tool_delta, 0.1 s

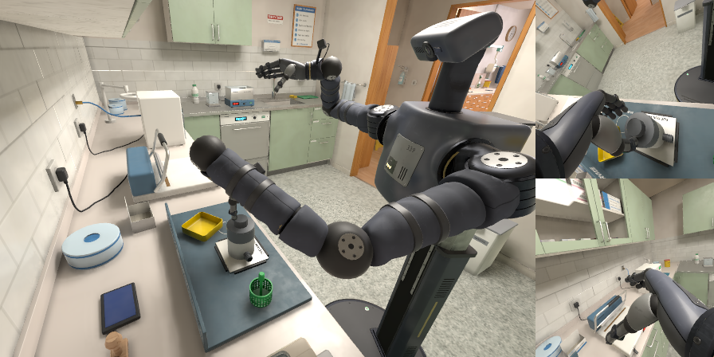R 3 86 926, -79 51 -33, -57 -43 71, 96, tips 15 -12 123, 21 106 124, 4 106 125, -13 107 122, -28 104 102. L -60 381 552, 0 100 0, -37 0 -93, 52, tips 15 -14 124, 21 -81 125, 4 -81 125, -12 -81 122, -27 -83 110. Camera 550, 2 46 89, 100 -4 0

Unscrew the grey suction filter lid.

R500500500500500500500 L500500508500500516495t500498500i500502500m500501500r500501500l500501500
